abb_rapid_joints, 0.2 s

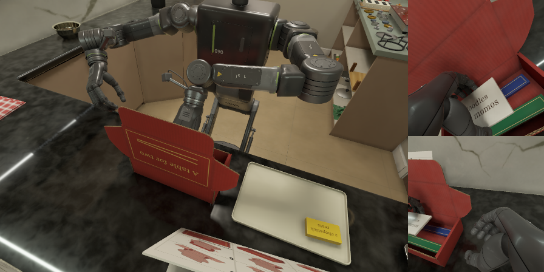R joints 35 68 -21 113 87 -57 44, 468 -256 174, 0 64 -76, 100 1 0, 30, tips 15 25 124, 22 69 125, 4 69 125, -12 70 121, -28 72 109. L joints 96 19 -95 100 55 -81 85, 509 -5 117, 0 0 -100, -100 2 0, 74, tips 15 -3 124, 21 -92 125, 3 -92 125, -13 -91 122, -28 -90 109. Torso joints 290. Base. Camera 919 213 621, -67 -24 -71, -37 93 4
T_ROB_R: MoveAbsJ [34.7,68.0,-20.9,113.4,86.5,-57.4,43.6], vmax, fine, tool0;
T_ROB_R: g_MoveTo 29.7;
T_ROB_R: Set_thumb [15.1,24.6,124.2];
T_ROB_R: Set_index [21.6,69.3,125.2];
T_ROB_R: Set_middle [4.1,69.4,125.3];
T_ROB_R: Set_ring [-12.3,70.1,121.3];
T_ROB_R: Set_little [-27.8,72.4,109.3];
T_ROB_L: MoveAbsJ [95.9,18.5,-95.3,100.2,55.5,-80.5,85.2], vmax, fine, tool0;
T_ROB_L: g_MoveTo 73.8;
T_ROB_L: Set_thumb [15.3,-3.2,124.3];
T_ROB_L: Set_index [21.1,-92.0,125.4];
T_ROB_L: Set_middle [3.5,-91.9,125.0];
T_ROB_L: Set_ring [-12.6,-90.6,121.7];
T_ROB_L: Set_little [-27.8,-89.6,109.0];
Set_torso [289.7];
Set_base [0.0,0.0,0.0];

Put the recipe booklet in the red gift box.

T_ROB_R: MoveAbsJ [34.6,68.0,-20.9,113.4,86.4,-57.2,43.6], vmax, fine, tool0;
T_ROB_R: g_MoveTo 29.5;
T_ROB_R: Set_thumb [15.2,25.0,124.0];
T_ROB_R: Set_index [21.4,69.6,125.2];
T_ROB_R: Set_middle [4.1,69.3,125.4];
T_ROB_R: Set_ring [-12.3,70.1,121.2];
T_ROB_R: Set_little [-27.7,72.2,109.3];
T_ROB_L: MoveAbsJ [94.6,9.5,-95.4,92.9,54.6,-81.0,86.9], vmax, fine, tool0;
T_ROB_L: g_MoveTo 59.1;
T_ROB_L: Set_thumb [15.2,-14.1,124.5];
T_ROB_L: Set_index [21.0,-87.5,125.8];
T_ROB_L: Set_middle [3.6,-87.1,124.9];
T_ROB_L: Set_ring [-12.6,-89.7,121.8];
T_ROB_L: Set_little [-27.7,-89.7,109.6];
Set_torso [290.6];
Set_base [-0.1,-0.1,0.0];
